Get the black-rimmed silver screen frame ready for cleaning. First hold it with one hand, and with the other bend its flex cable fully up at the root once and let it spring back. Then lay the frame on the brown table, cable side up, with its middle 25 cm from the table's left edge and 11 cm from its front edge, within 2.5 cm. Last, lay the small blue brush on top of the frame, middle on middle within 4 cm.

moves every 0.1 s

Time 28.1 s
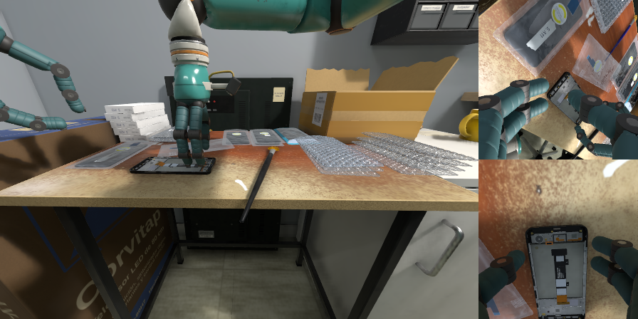C523 R482528324500600500496500400068t500457646i512542647m488542647e553464348 L429510316535579549557440556019t500519645i512482646m488482647e392496222

R500491500
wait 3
Rt500497501i500503501m500503501
Rt500487503i500513502m500513502
Rt500480502i500523501m500520501
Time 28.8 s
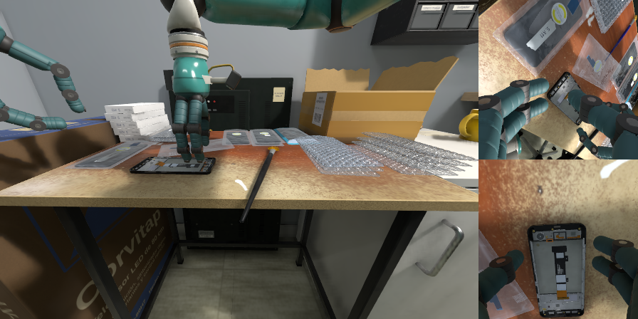C523 R482527324500600500496500400076t500453647i512546648m488546648e553463348 L429510316535579549557440556019t500519645i512482646m488482647e392496222

Rt500472499i500525499m500527499
Rt500480498i500520498m500521498
Rt500486497i500512498
Rm500505499
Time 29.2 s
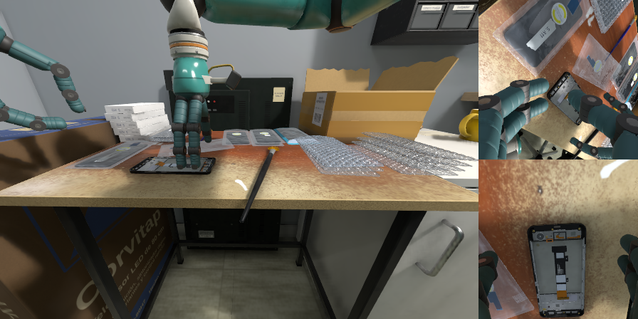C523 R482527324500600500496500400126t500426646i512572647m488572647e553463348 L429510316535579549557440556019t500519645i512482646m488482647e392496222

Rt500499499
Rt500503500i500498500m500498500
R499499503500498500500t500512500i500489500m500489500 L502499502501500501500
R499497506501495500500t500512500i500488500m500489500 L504498504
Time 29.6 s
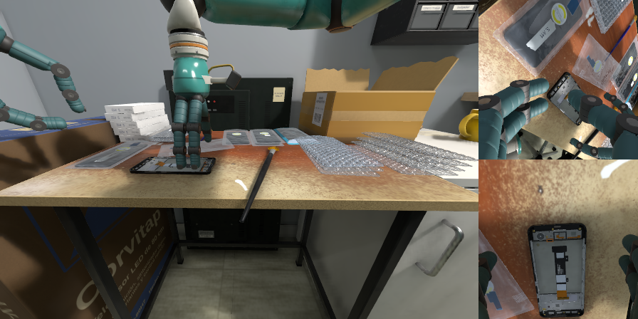C523 R482527325500600500498500400124t500429646i512571647m488570647e553463348 L430509317535579550557440556019t500519645i512482646m488482647e392496222

R498495512502490499500t500511500i500489500m500490500 L507496508502501502500
R497494519503486499500t500508499i500490499m500490499e501494500 L509495512503501503500
R496493524503481499500t500506500i500489500m500490500 L513494515504501504500
R495492528504478499500t500505500i500489500m500489500 L516494517505500504500
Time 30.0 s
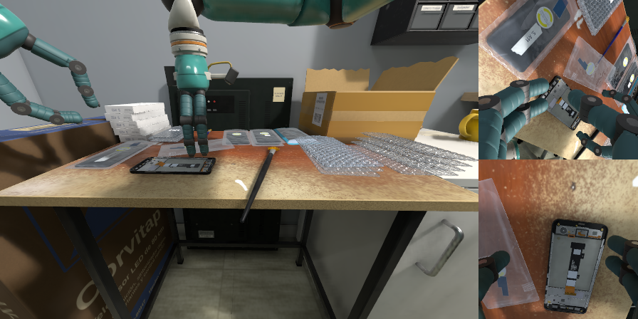C523 R481525331501600503514503401100t500441645i512558647m488558647e553461348 L433508320533579552560440553019t500519645i512482646m488482647e394494227

R495492530504477499500t500505500i500488500m500489500 L517495518506500504500
R495493531504477499500t500507500i500489496m500489497 L517497519506501505500
R495494531505477498500t500508500i500489492m500489493 L517499519505501505500
R495496531505477498500t500509500i500487485m500488487 L517501519505501505500
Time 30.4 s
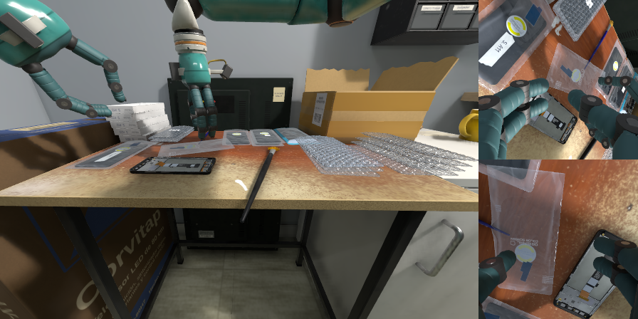C523 R479521346501599511550509414076t500448646i512541643m488542644e553460348 L441506330527576558565441547019t500519645i512482646m488482647e398493233

R494497530504476497500t500509497i500488487m500488486 L517503519505501504500
R495497530504476497500t500509493i500489491m500489490 L517504519505501504500
R495498529505477497500t500509490i500490496m500489495 L516505519505500505500
R496499529505477496500t500511487i500489499m500490499 L516506519505500506500
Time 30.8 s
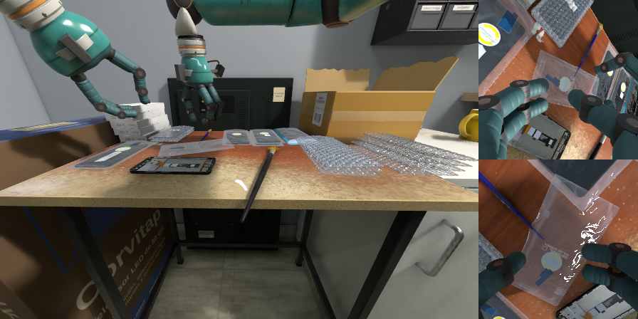C523 R477520357500599516574511434054t500459641i512529631m488530631e551461348 L447507337524574563569442543019t500519645i512482646m488482647e404493239

R495500528505477495500t500511490i500495500m500495500e494497501 L517508518505501505500
R495501527505477495500t500509493i500495500m500495500 L516510517505501505500
R496502525505477495500t500506498m500496500 L515511517505500505500
R496503523504477495500t500505500 L515511517505500505500
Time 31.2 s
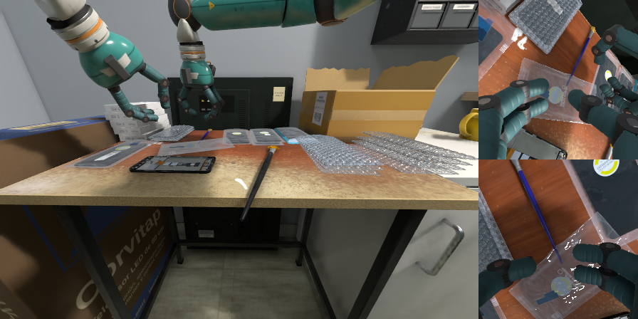C523 R474520371500597524594508467032t500472629i512520630m488521631e548460348 L454511346518571568574445538019t500519645i512482646m488482647e410494245

R497505521504477495500t500505500 L515513517505501506500
R497505520505478494500 L514514516506501506500
R497506518505478493500t500507497i500497498m500497498 L514515515506500506500
R497507515505477493500t500504500i500499500m500499500 L513517514505500507500
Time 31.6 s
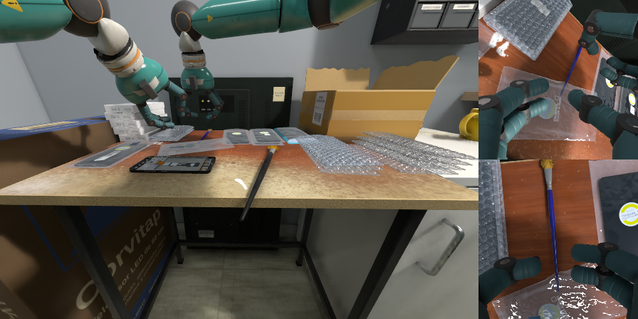C523 R473522380500595530600500500025t500477629i512519630m488519630e546461348 L460517353512567574579449533019t500519645i512482646m488482647e416496248

R498508512505478493500t500504499i500496499m500496499 L512519512505500508500
R499508510505478493500t500500501i500501501m500501501 L511519511506500508500
R499508507504480493500t500500501 L508518508506500507500
R499508505503483493500i500502501 L506517506505501506500
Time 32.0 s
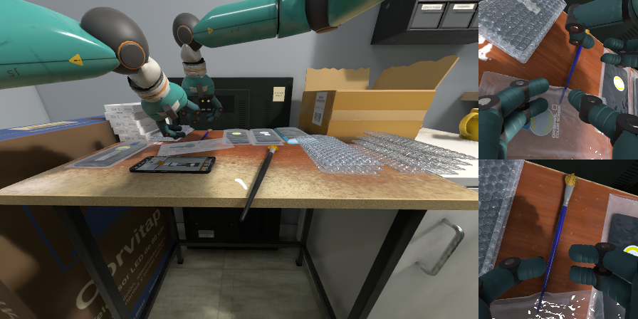C523 R472525384499593537594488532021t500480629i512518630m488518630e546463348 L465525358505562579585456529019t500519645i512482646m488482647e422500250

R499506503503487495500 L503513503504500505500
R500504502502492497500m500501500 L502508502502500504500
R501502500501496499500 L501504501501500502500
R500501500
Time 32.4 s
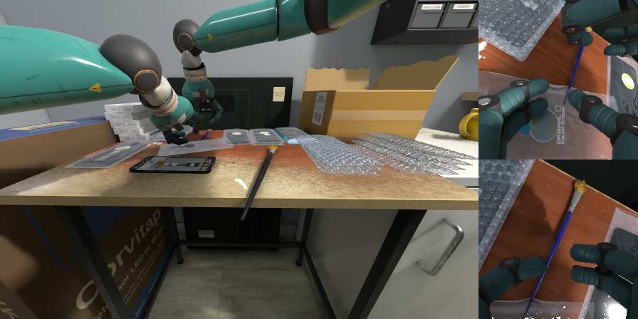C523 R472527385499592539588482543022t500480630i512519630m488519631e546463348 L466529360502559581587460527019t500519645i512482646m488482647e424502250

R500500500500500500500
hold
hold
R499502501
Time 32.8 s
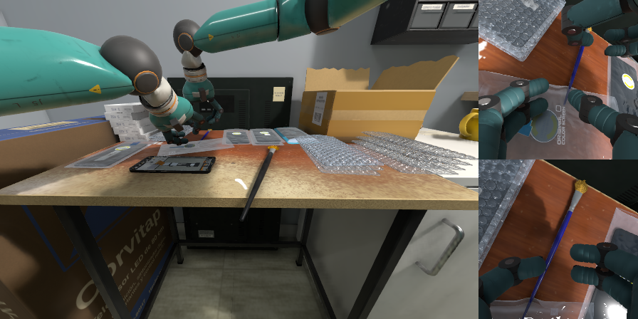C523 R472527385499592539588482544022t500480630i512519630m488519631e546463348 L466529360502559581587460527019t500519645i512482646m488482647e424502250

R499506501 L500500500
R498511502
R498514503500501500500
R499514503
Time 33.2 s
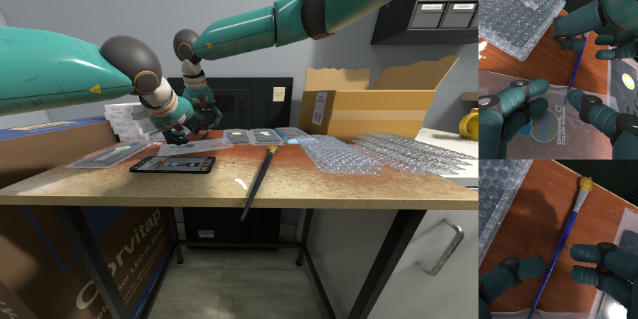C523 R471532386499592539588482543022t500480630i512519630m488519631e544465349 L466529360501559581587460527019t500519645i512482646m488482647e424502250

R500513502
R500510500
R500506500
hold
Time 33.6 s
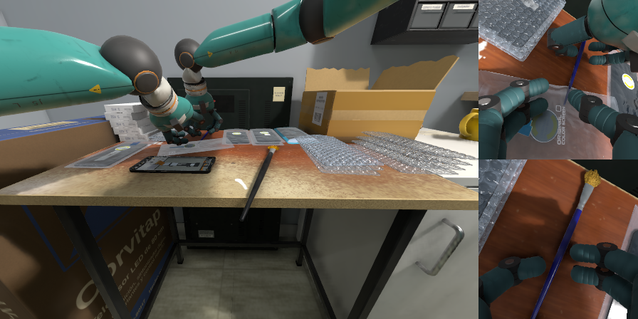C523 R471536387499592539588482543022t500480630i512519630m488519631e544467349 L466529360501559581587460527019t500519645i512482646m488482647e424502250

R500501500
Re498497500
hold
hold
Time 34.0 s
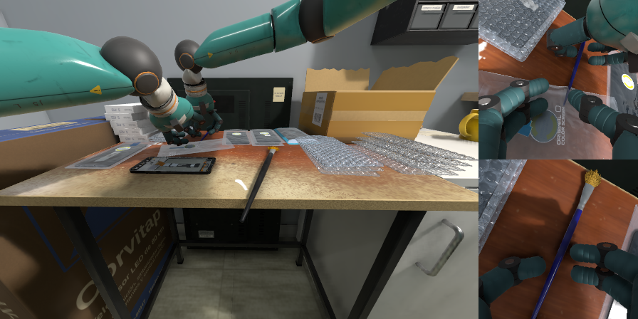C523 R471536386499592539588482543022t500480630i512519630m488519631e543467349 L466529360501559581587460527019t500519645i512482646m488482647e424502250

hold
R500501500
R500503500
R500505500
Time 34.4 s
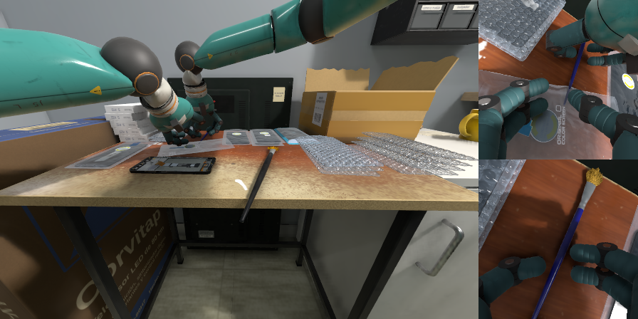C523 R471537386499592539588482543022t500480630i512519630m488519631e543467349 L466529360501559581587460527019t500519645i512482646m488482647e424502250

R500505500
R500500500
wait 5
Rt500501500i500499500m500499500
Rt500505500i500495500m500495500
hold
